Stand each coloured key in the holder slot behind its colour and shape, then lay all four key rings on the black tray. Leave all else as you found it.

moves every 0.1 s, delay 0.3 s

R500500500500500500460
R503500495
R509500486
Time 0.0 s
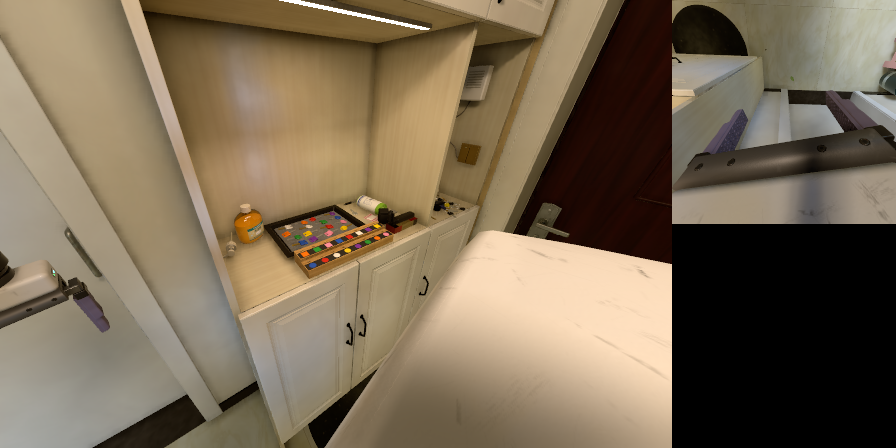C531 R402581297500600500435500424110e414548212 E451531

R516500475
R523500466
R524500464
R521500468e517504470
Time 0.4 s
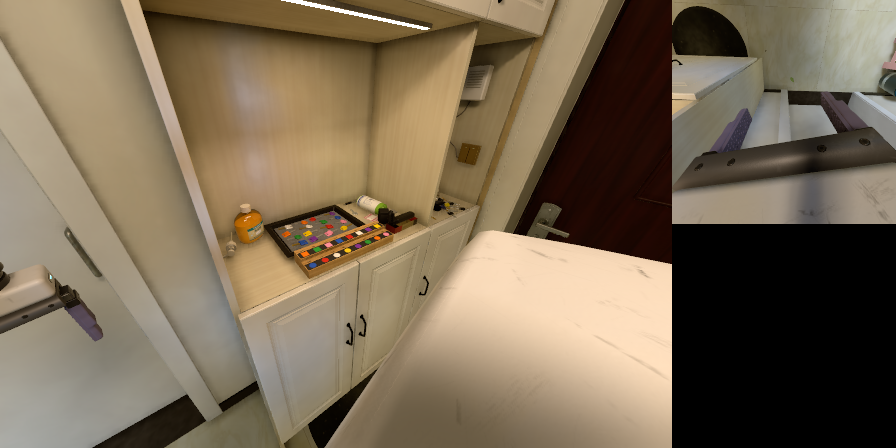C531 R405581292500600500435500424083e416549206 E451531

R515500477
R509500486
R505500493
hold
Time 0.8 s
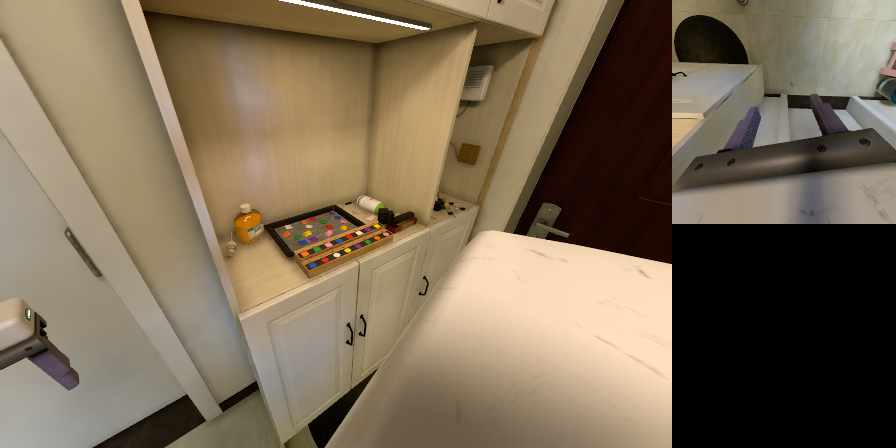C531 R414581279500600501435500424070e422550194 E451531

hold
hold
hold
B500498499
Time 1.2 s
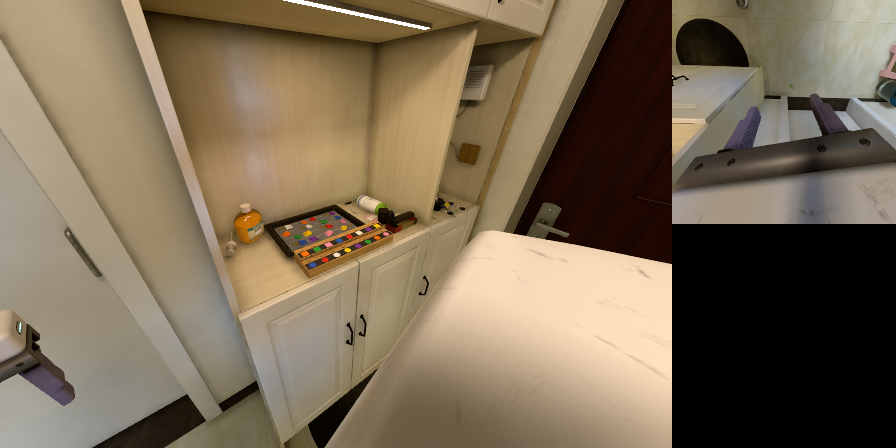C531 R415581278500600500435500424070e423551192 E451531

B500494498
B500489497
B499484496
B499480494
B499477493
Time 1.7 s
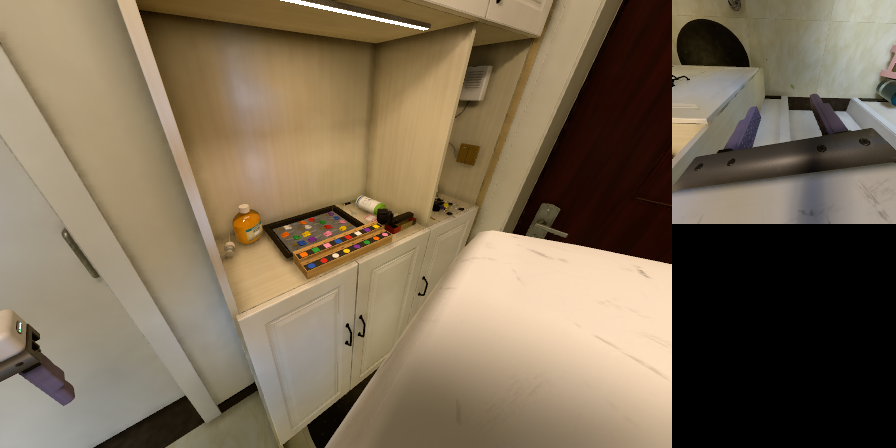C531 R415581278500600500435501424070e423551193 E451531

B499474492
B498470491
B498466489
B498463488
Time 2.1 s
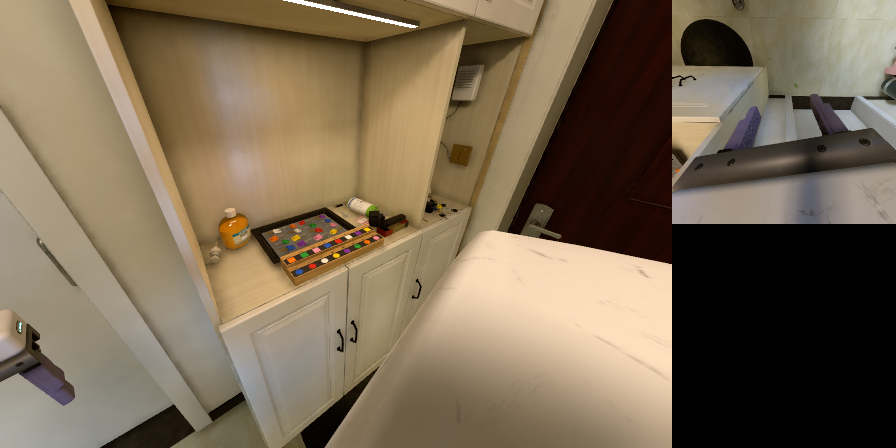C531 R415581278500600500435500424070e423551193 E451531

B498461488
B498459488
B498457487
B498455486
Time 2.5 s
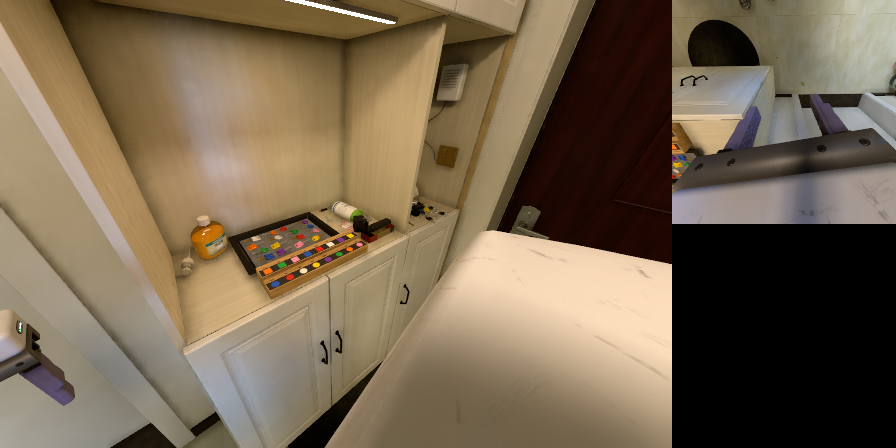C531 R415581278500600500435500424070e423551192 E451531

B498454486
B498453486
B497453486
B497453486
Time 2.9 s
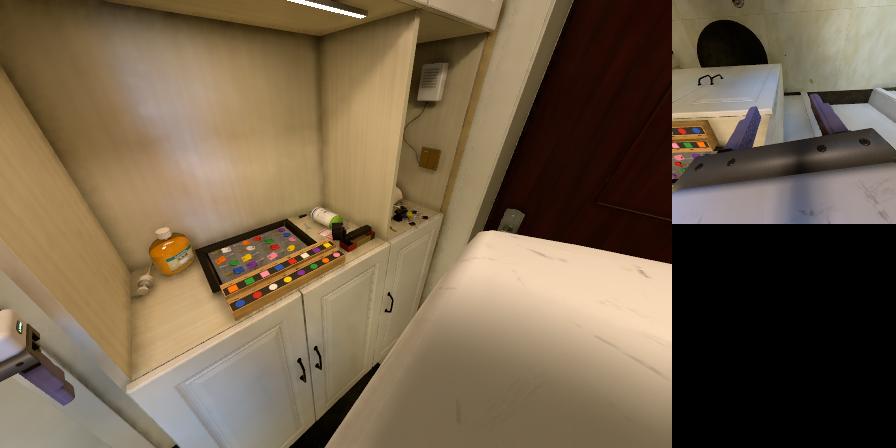C531 R415581278500600500435500424070e423551192 E451531

B497454486
B498455486
B498456486
B498458487
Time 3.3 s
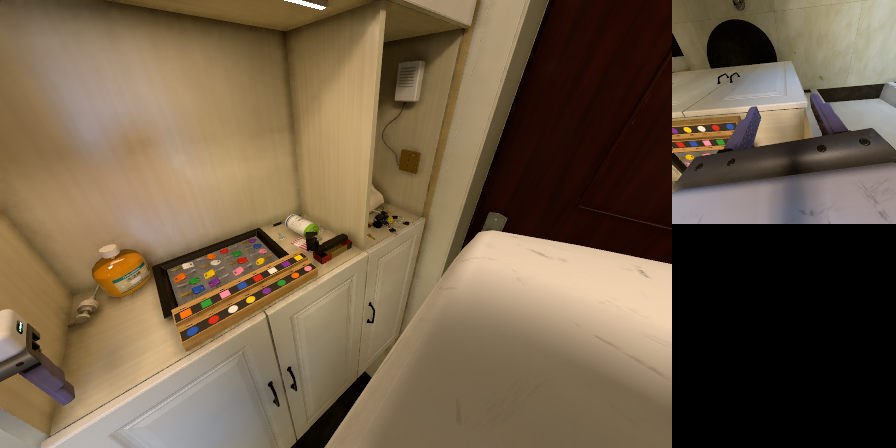C531 R415581278500600500435500424070e423551193 E451531

B498460488
B498463489
B498466490
B498469491
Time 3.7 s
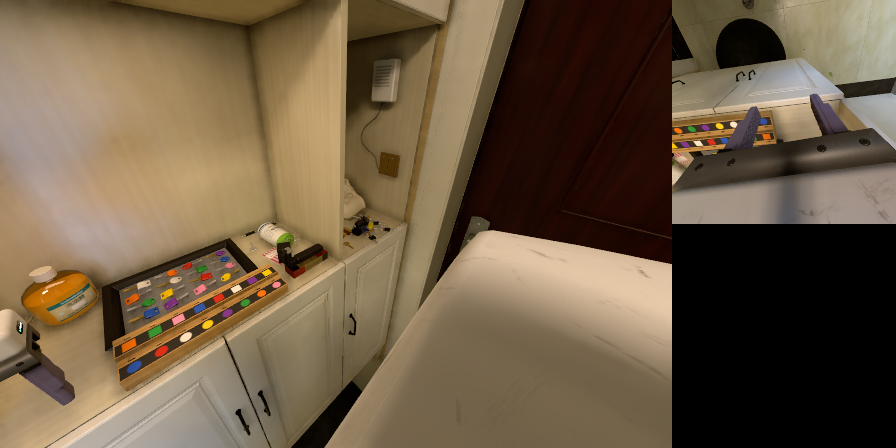C531 R415581278500600500435500424070e423551192 E451531

B499472491
B499476492
B499480494
B499484496
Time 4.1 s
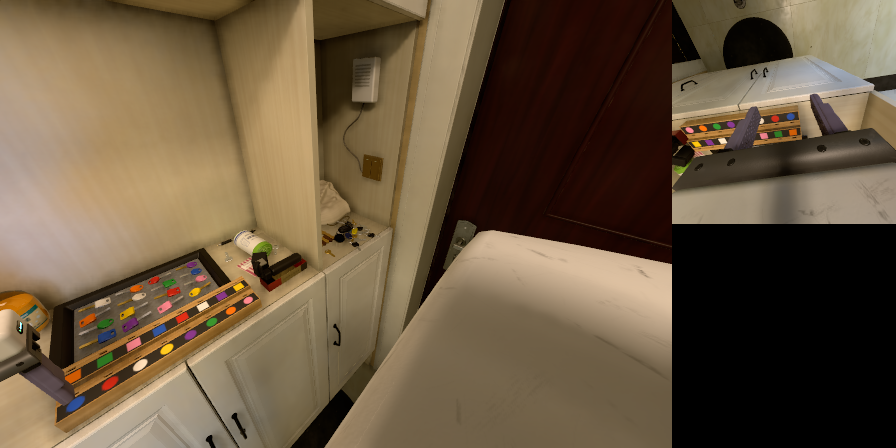C531 R415581278500600500435500424070e423551193 E451531

B500488497
B500493497
hold
hold
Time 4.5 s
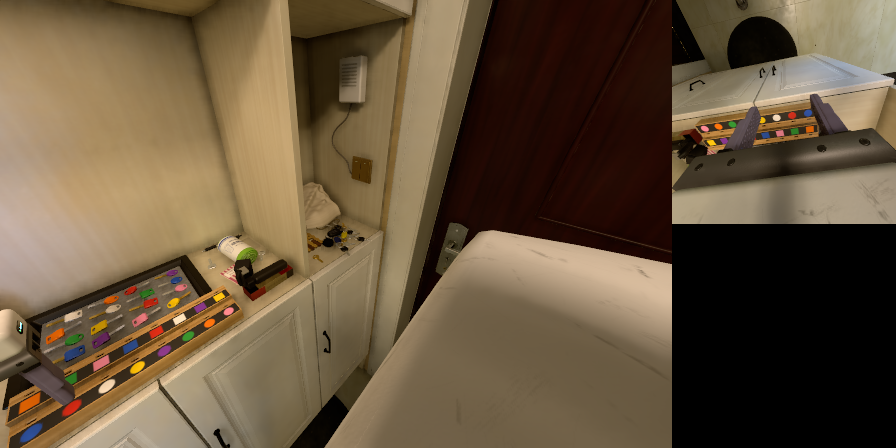C531 R415581278500600500435500424070e423551193 E451531

hold
E508502
E532506
E566513
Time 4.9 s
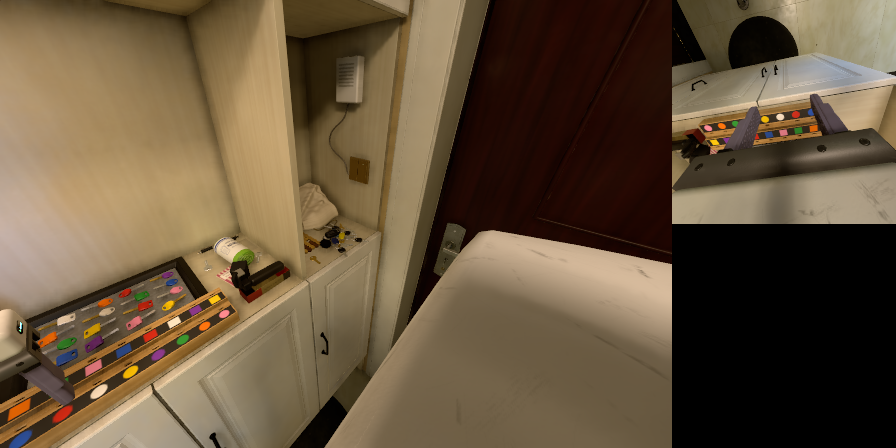C531 R415581278500600500435500424070e423551193 E451531

E597519
E615523
E612523
E590518
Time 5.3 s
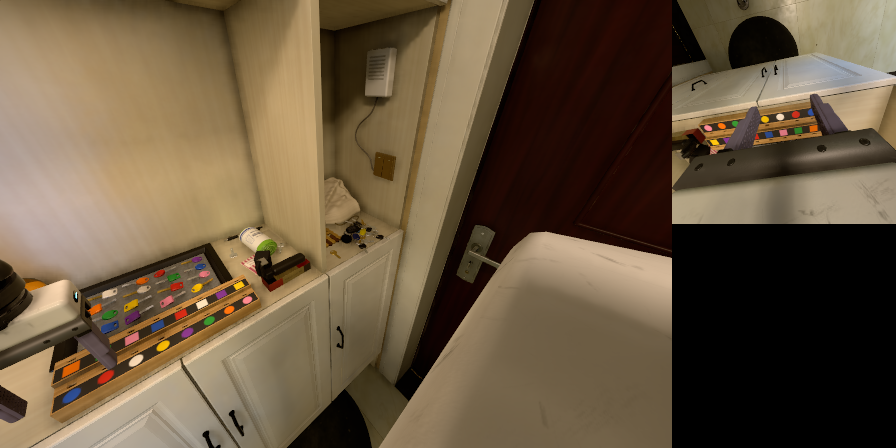C533 R426580295500600500421500439070e417550210 E463533

hold
hold
hold
hold
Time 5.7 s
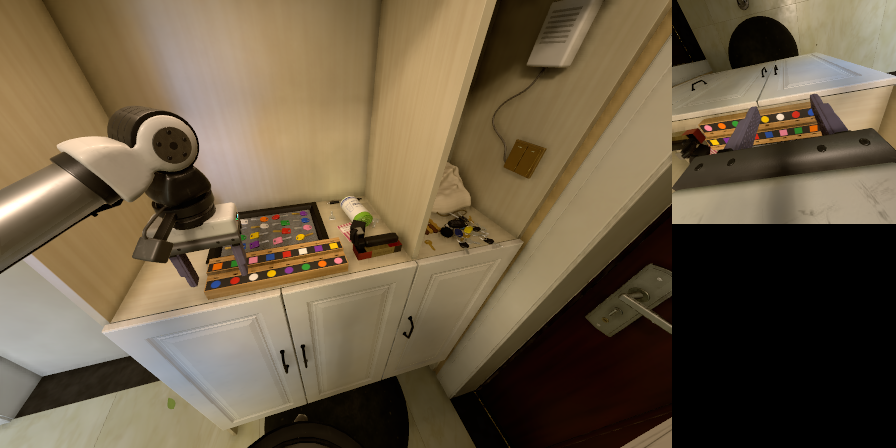C538 R458579321500600500403500475070e416549247 E486538

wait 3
R501500500
R509500503501501497500
R526500508502504491500e500501510
R549499514502507484500e501498518
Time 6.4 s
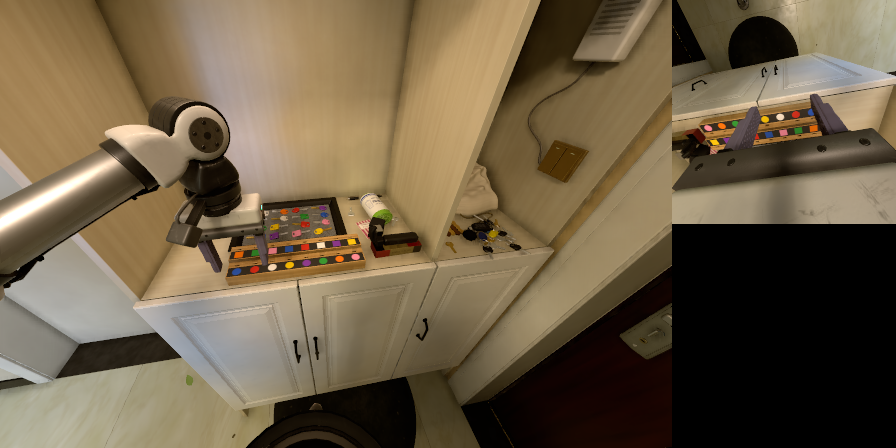C538 R460579322500600500402500478070e416549249 E488538

R572494516502509476500e503497526
R590487515502509470500e504499533
R601477510500508465500e505500537
R605467503497507462500e507500539
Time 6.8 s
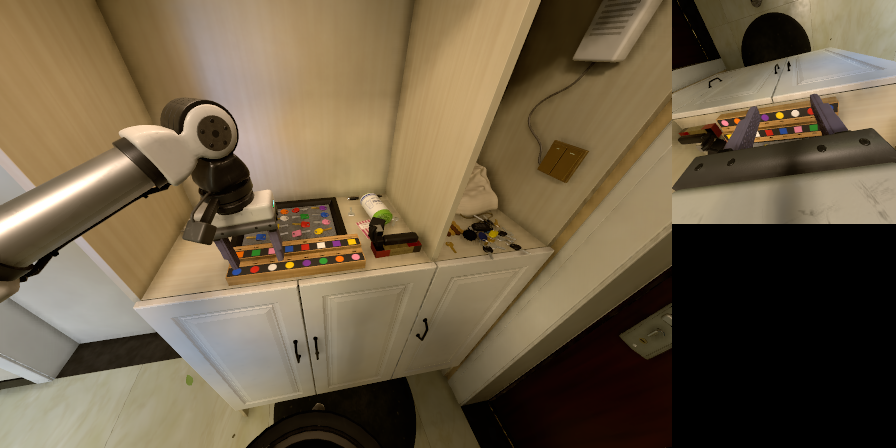C538 R474578327516599502402516485070e417548256 E488538

R601458498494505461500e509501539
R591453495492503464500e510502537
R575454494490501468500e511502533
R557460495490499474500e510502526
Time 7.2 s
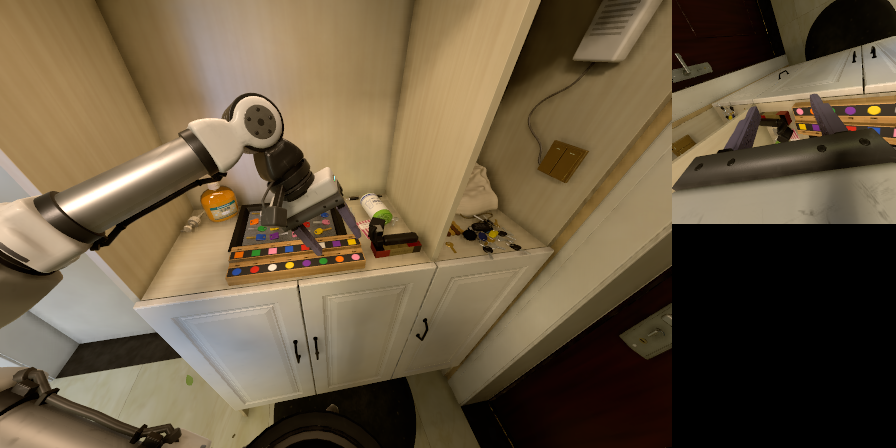C538 R515568330560580497420560494070e420547272 E488538

R539470497492499482500e507502519
R522481498495499489500e504502511
hold
hold
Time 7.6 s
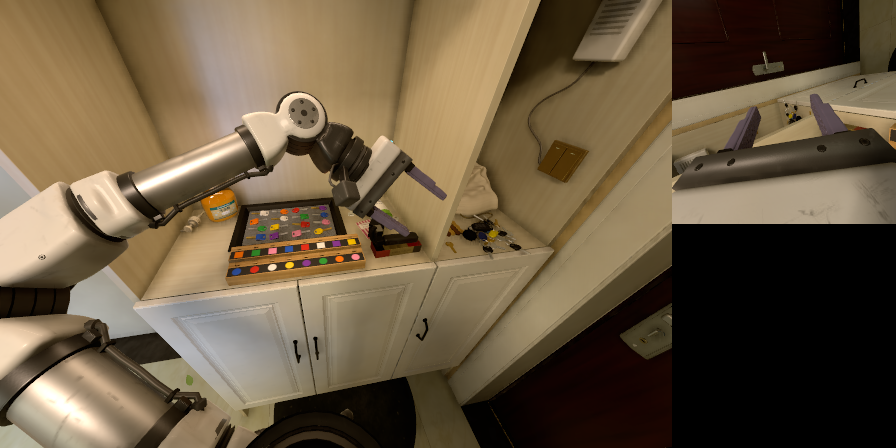C538 R543551328586549488449585485070e424547283 E488538

hold
Re499510507
Re498525517
R500500500e499535524
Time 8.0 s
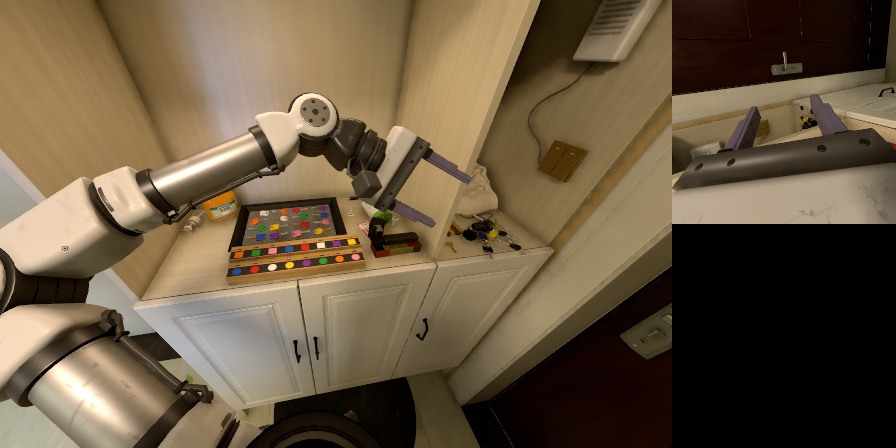C538 R547548328589543487455588483070e424547284 E488538

R500500500e502540528
Re505539528
Re508540528
Re512539528
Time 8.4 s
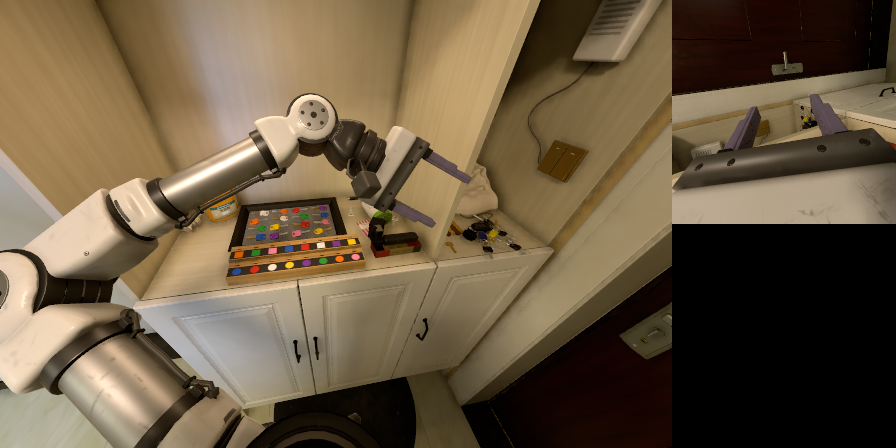C538 R547548328589543487455588483070e424560293 E488538

Re515540528
Re518537527
Re515524519
hold
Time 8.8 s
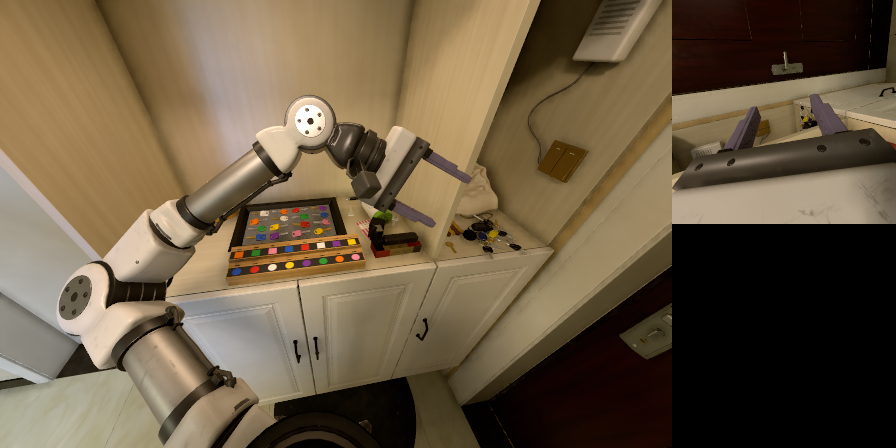C538 R547548328589543487455588483070e429576304 E488538

hold
hold
hold
hold
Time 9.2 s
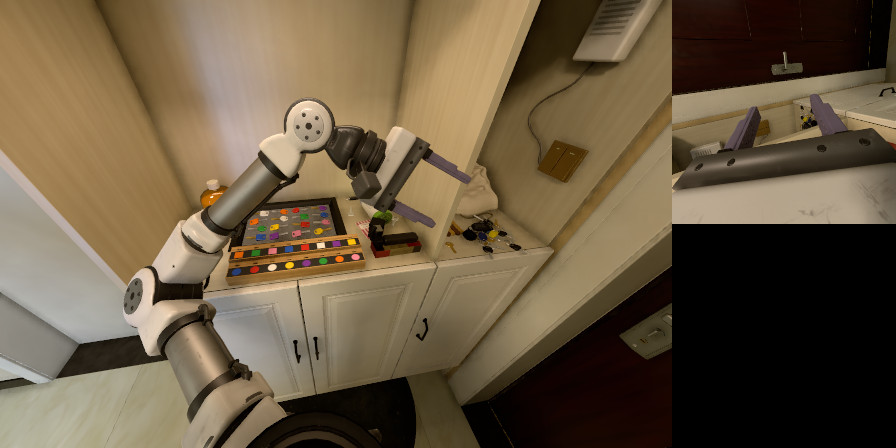C538 R547548328589543487455588482070e432582309 E488538

R501499499
R502498497501502500500
R503496493503504500500
R504494490504506500500e508501509
R505492487505507500500e511502512
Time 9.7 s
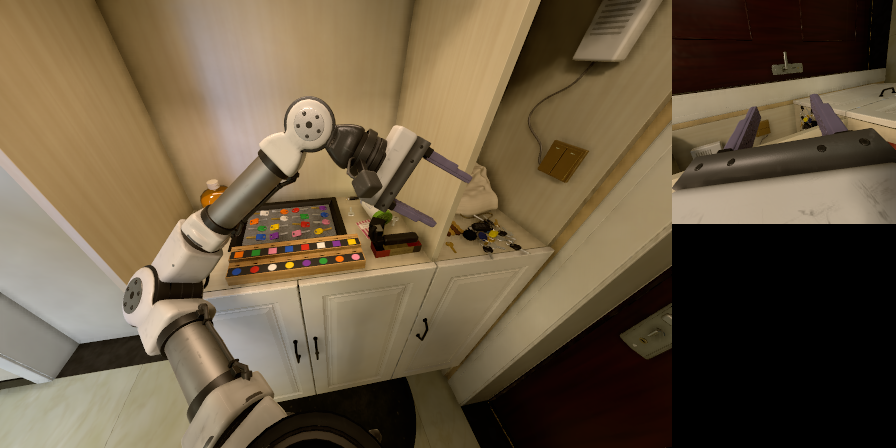C538 R547547327589543486455588484070e433582309 E488538

R506491484506509499500e514502515
R507490480508511499500e516501517
R507488477509513499500e519499519
R506486474510514499500e524498520
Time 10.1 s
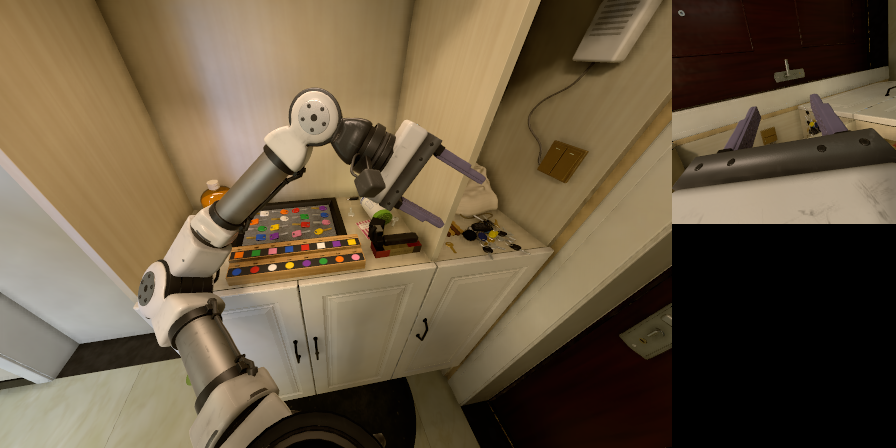C538 R549545322588544481454589494070e437582314 E488538

R505486472511515499500e527499521
R503486470512517498500e531500522
R501486469513519497500e534501524
R498485468514520496500e538501524
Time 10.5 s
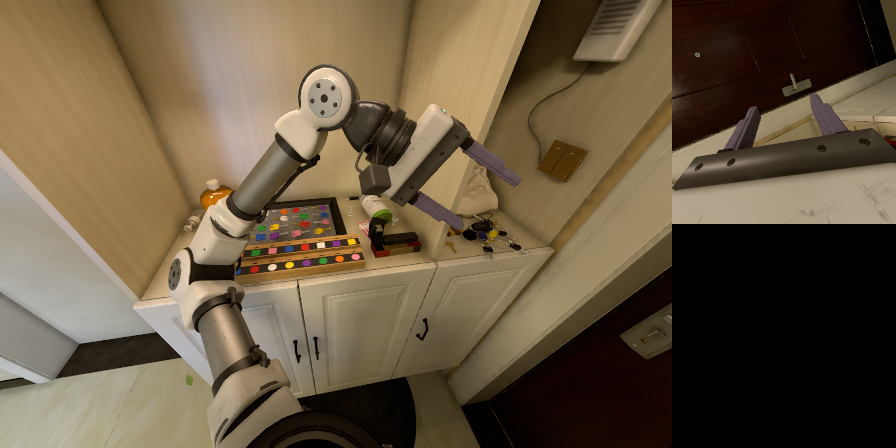C538 R552539312583546471456589516070e446582322 E488538

R496485468514521495500e541500521
R493486468515522494500e545501520
R490488469515523493500e550501519
R487489472516524492500e552501518
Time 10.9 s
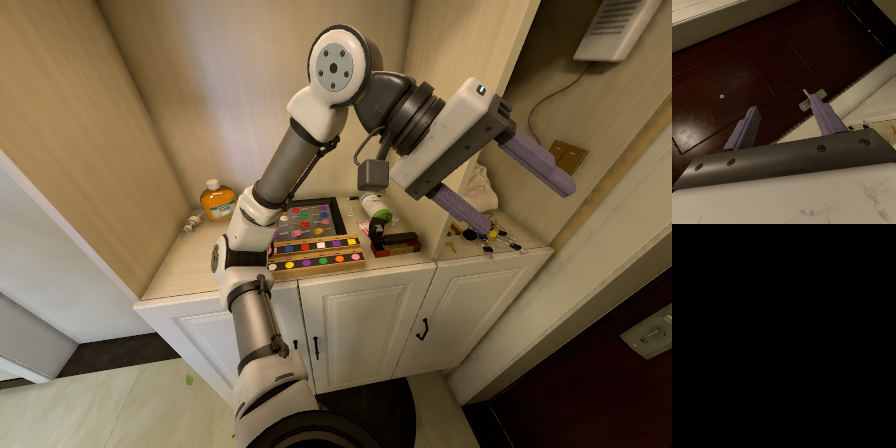C538 R551533299576549458469585543070e461582331 E488538

R485490475516524491500e553501515
R483493479516525490500e556503511
R481495483515525489500e559502508
R479496488514525487500e561503503
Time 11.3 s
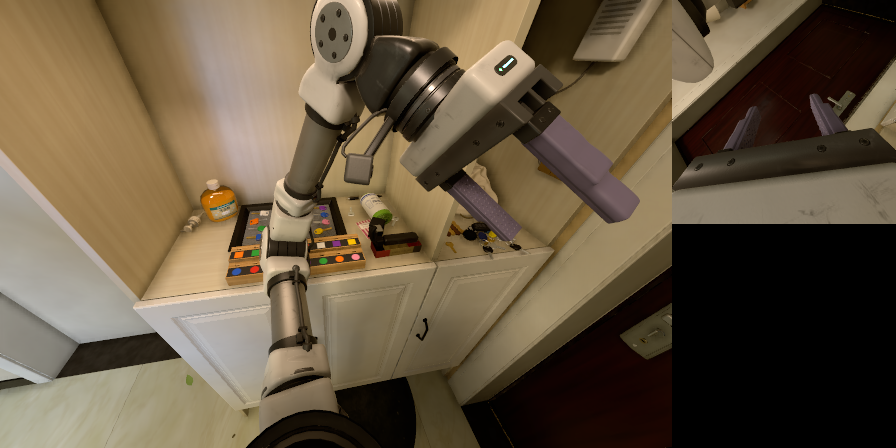C538 R546528287566553446497574568070e482582338 E488538

R471495493511527486500e560503499
R453492499503532490500e554505496
R438492505495535500500e535505496
R435496508493533509500e518501497
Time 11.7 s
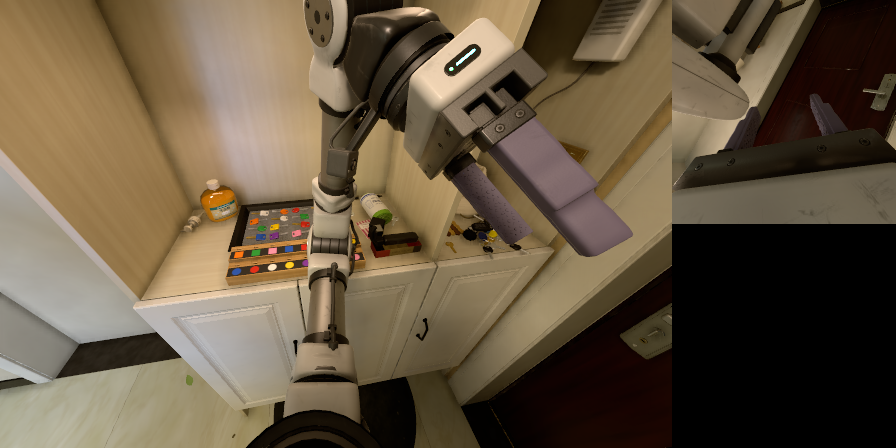C538 R537526282554553435535556575070e506583339 E488538

R440499508497530515500e504500499
R445498509500530517500e500496500
R448496513502532514500e499494501
R447493519503536507500e505491499
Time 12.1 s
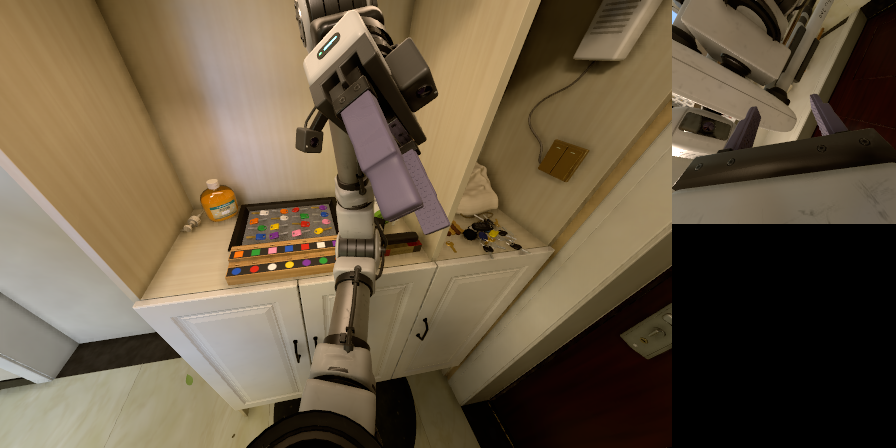C538 R512525284516551415560563549070e516584338 E488538

R445490522503542497500e514482497
R443492524503547488500e528478493
R443500526505551483500e536473489
R444512528509551482500e542469484
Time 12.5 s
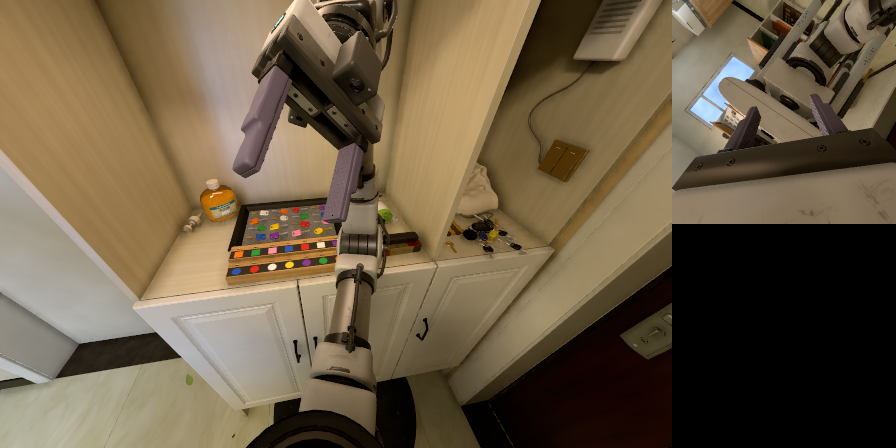C538 R491522291470554422572567519070e518580337 E488538

R449524529515546483500e543468480
R459534532519540485500e543469476
R470539536521534486500e540472474
R482540540522529486500e535472473
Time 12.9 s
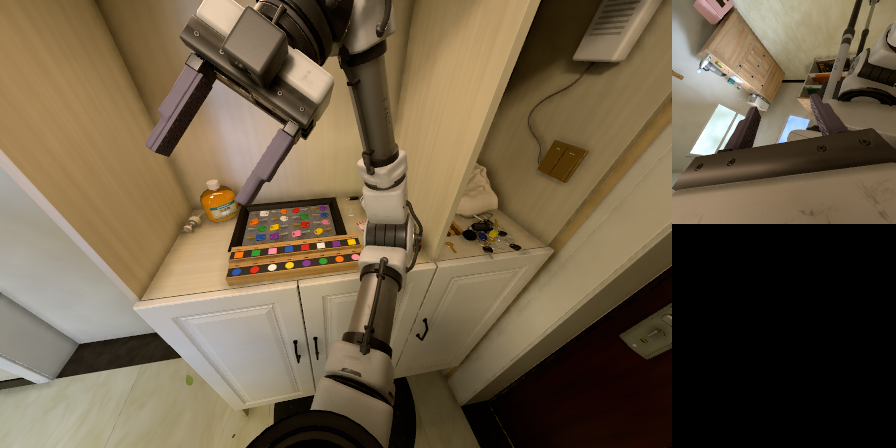C538 R468527302444573461583548470070e533568332 E488538

R492538541521525486500e530475474
R501535540520521487500e526477474
R508533537518518487500e523480475
R512529533516515488500e519481476
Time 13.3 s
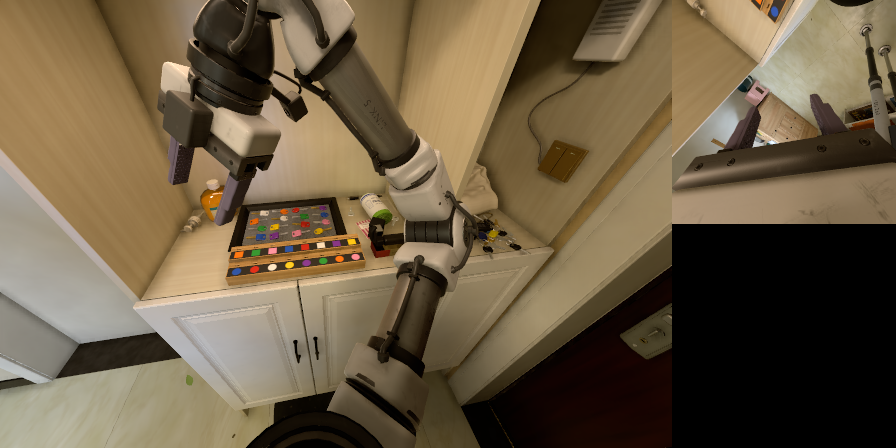C538 R460543318454589507575543449070e548557321 E488538

R514525529514513489500e516483478
R515521525512510490500e511485481
R515517521510508491500e510488484
R514514516508506492500e508490486
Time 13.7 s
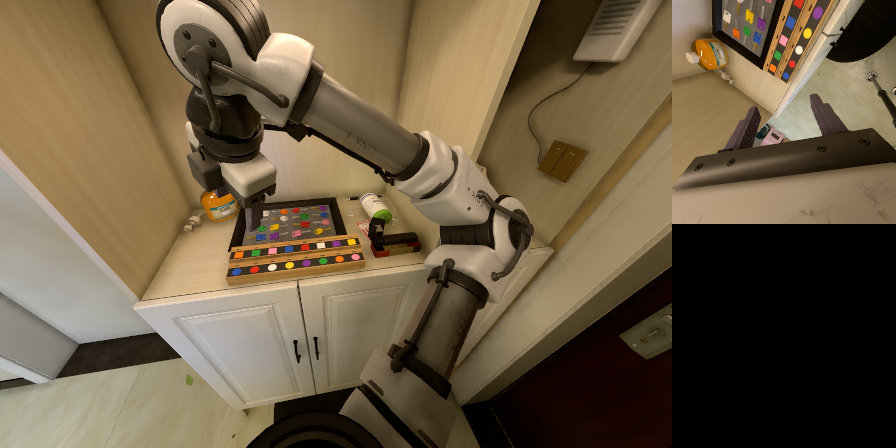C538 R465555332475590536570542442070e556550312 E488538

R512511512506505494500e506493489
R508507507504503496500e504496493
R504503504e502497496
Re500499499
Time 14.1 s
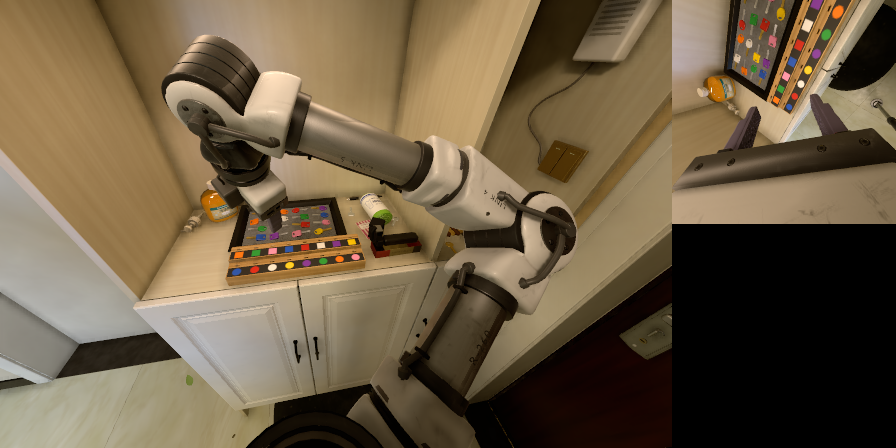C538 R471562339489587548569541440070e560546306 E488538

hold
R500500500
hold
R500501501500501500464
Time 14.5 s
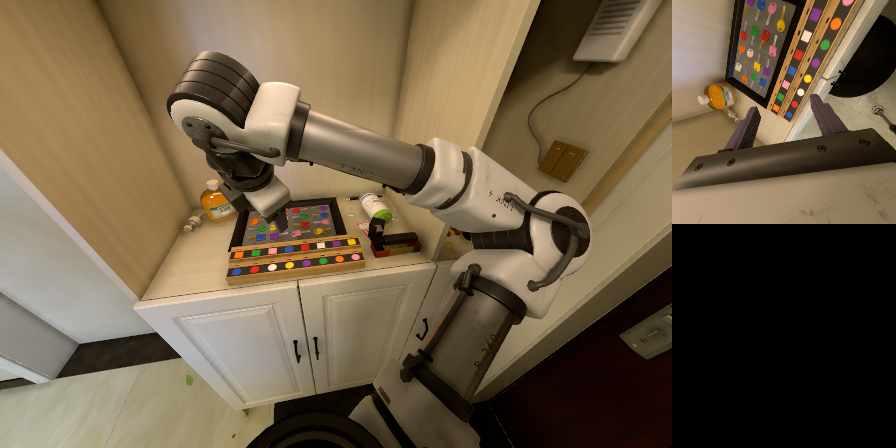C538 R472562340491587549569541440070e560545305 E488538

R497505505497502502500
R494509509494502504500
R491513514492503507500
R489515517490505509500
R487517520488506511500
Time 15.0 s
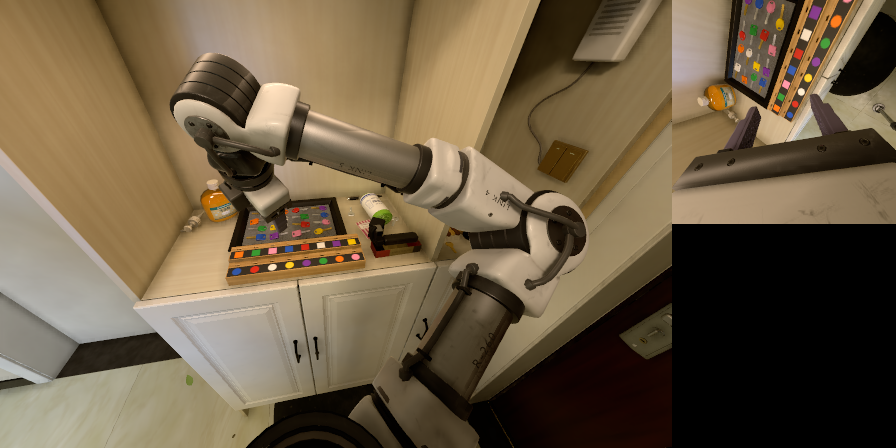C538 R470564342490588546566540437066e560546307 E488538

R486519522487506511500
R485522524486506511500
R484523525486506512500
R484523526487507512500
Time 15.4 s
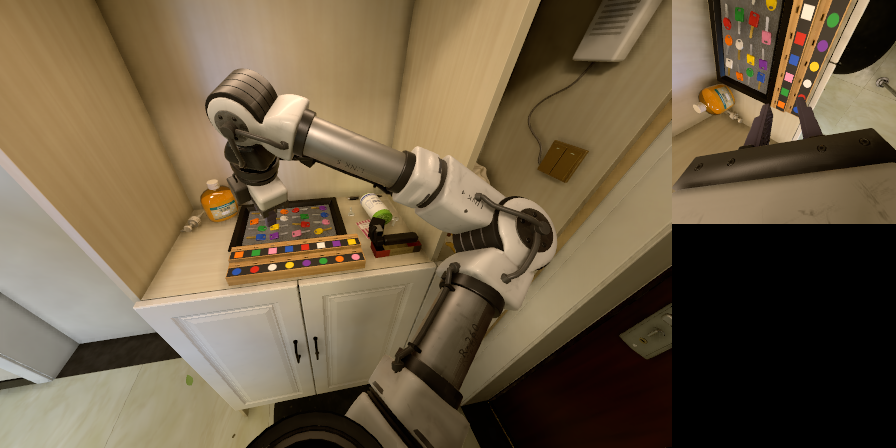C538 R465571350480593532555537426034e558553312 E488538

R484523527487507512500e490529517
R484523527487506511500
R483524526487506512500
R484523525487506512500
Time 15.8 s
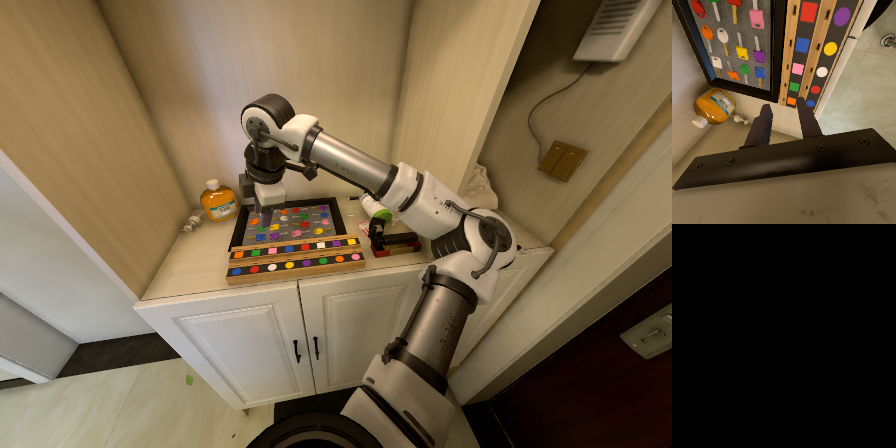C538 R459581360467593516542530414034e554563319 E488538

R485521524487506512500
R486519522487506511500
R487518520487507511500
R489516518488507511500
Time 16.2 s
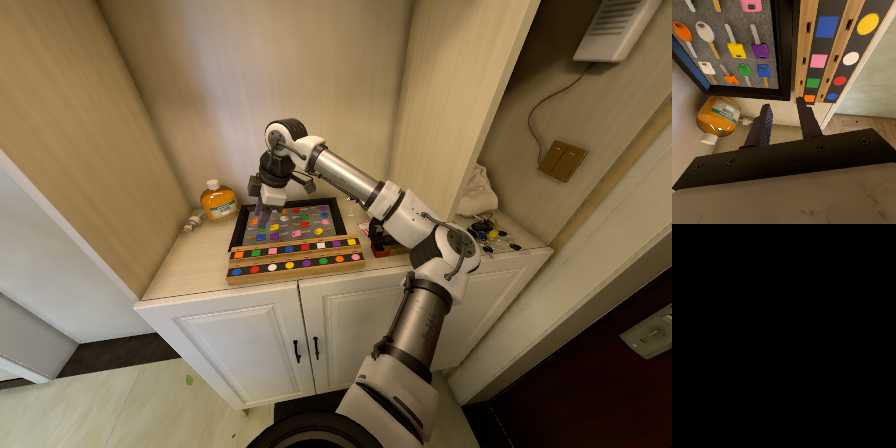C538 R452590371453588501531518407034e549575325 E488538

R491513514489505510500
R494508510491504508500
R496505506494503505500
hold
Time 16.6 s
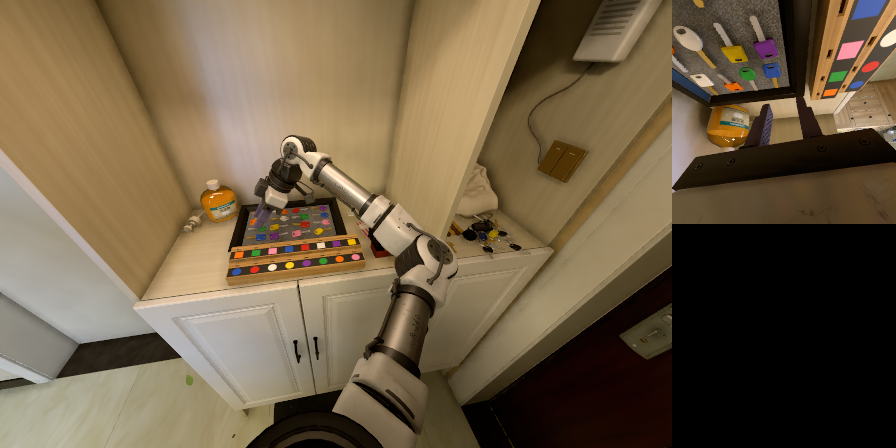C538 R447597378440580491521505402034e545584327 E488538

R500500500499500501500
hold
R500500500
R500501500
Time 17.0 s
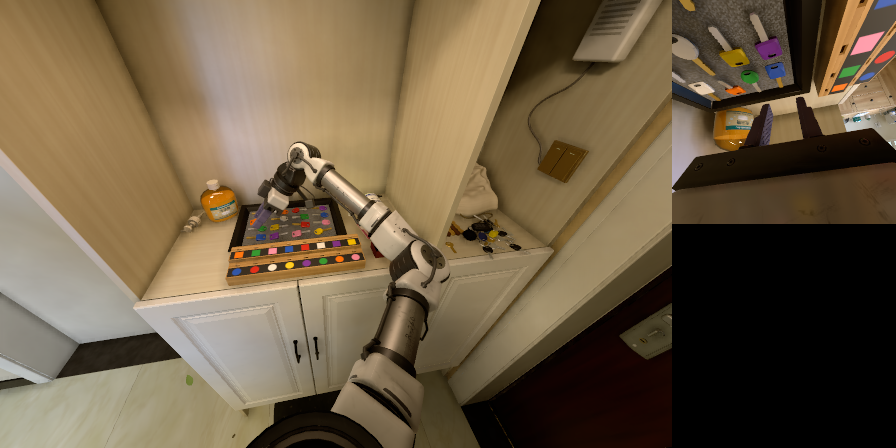C538 R446598380436576488518500402034e544587328 E488538

R499505501
R498509501
R497512501
R497513501
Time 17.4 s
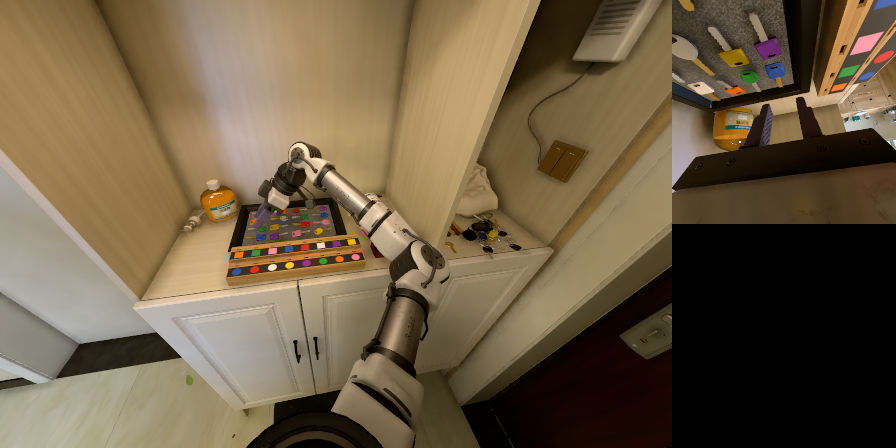C538 R446599380436576488519500402034e544587328 E488538

R498513501501501500500
R498512501
R498509501
R498505501
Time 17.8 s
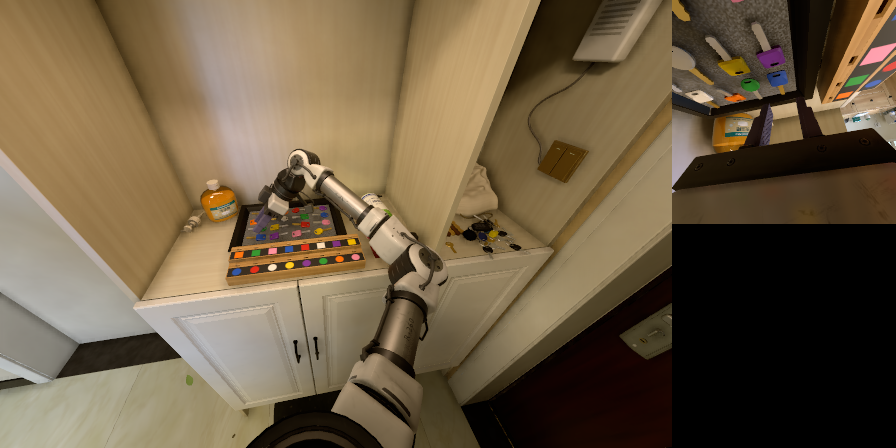C538 R445604380436576488518500402034e544590328 E488538

R500502501
hold
hold
R500500500
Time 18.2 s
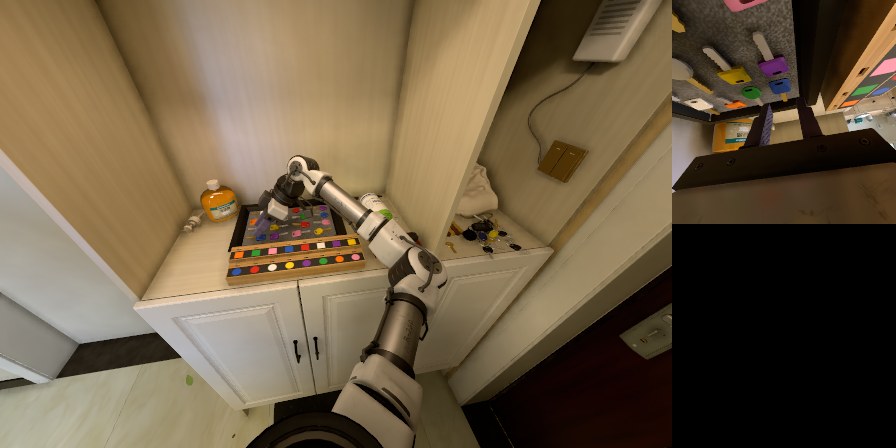C538 R445607380436576489518500402034e544591327 E488538

R499501500
R495502499
R493503498499499500500
R494505498
R498508499
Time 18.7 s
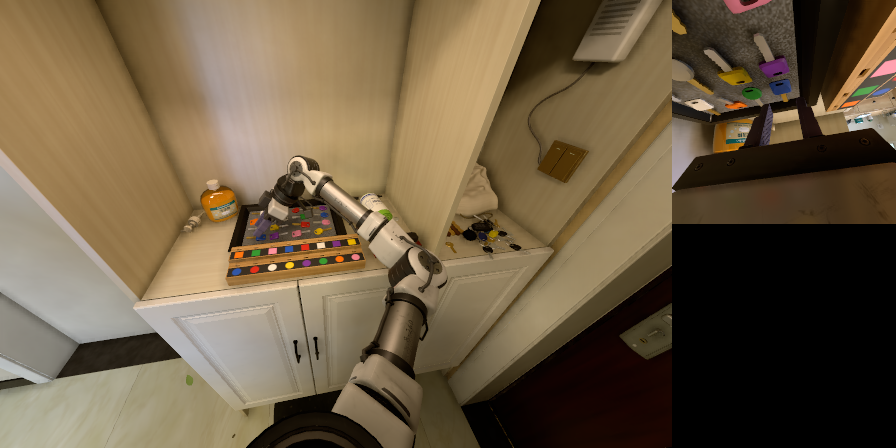C538 R444607380436576489518500402034e544591328 E488538

R500510499
R500509500e500508499
R500507500e500507499
R500505500e500506499
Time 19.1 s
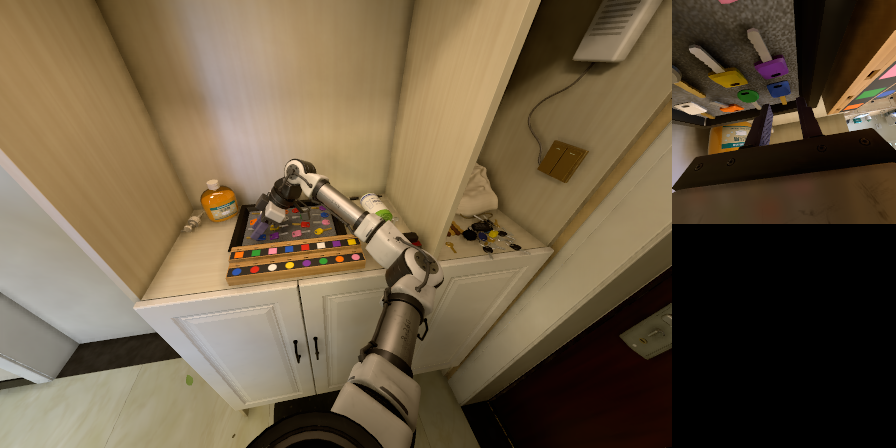C538 R443610380436576488519500402034e543593328 E488538

R503502501
R504501501
R505500502
R505501501
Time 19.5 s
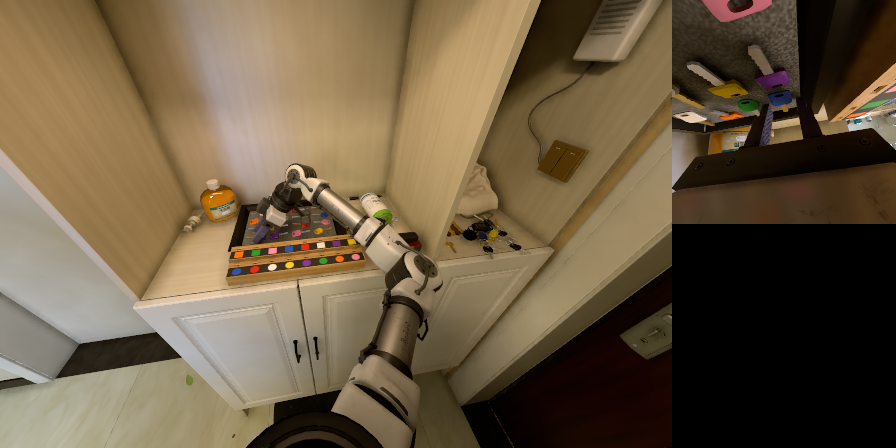C538 R443612380436576488519500402034e543595328 E488538

hold
R501500500
R500500500500500500466
hold
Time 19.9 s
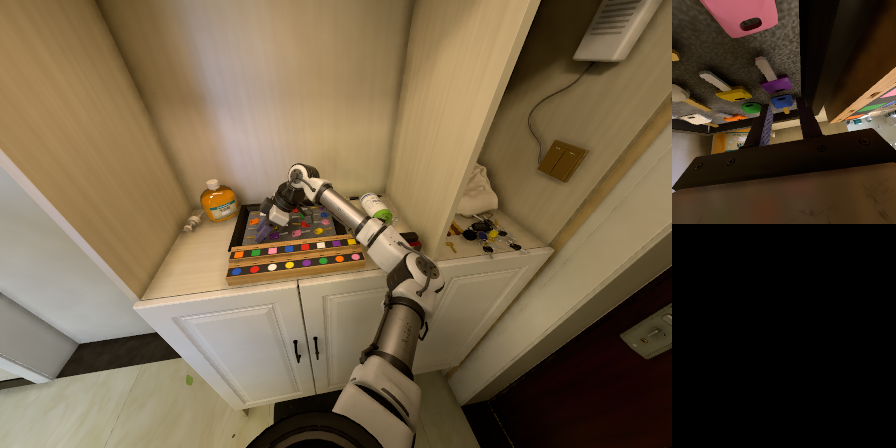C538 R445612380436576488519500402034e544595327 E488538

hold
hold
hold
hold
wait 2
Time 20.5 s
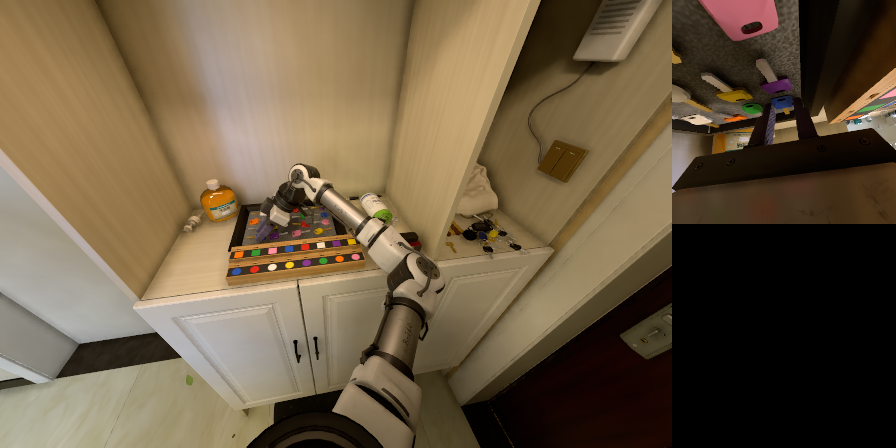C538 R445612380436576488519500402026e544595327 E488538

R500497500
R500495500
R500493500503498498500
R500493500506496496500
R501493499509493494500
R503493498511492492500
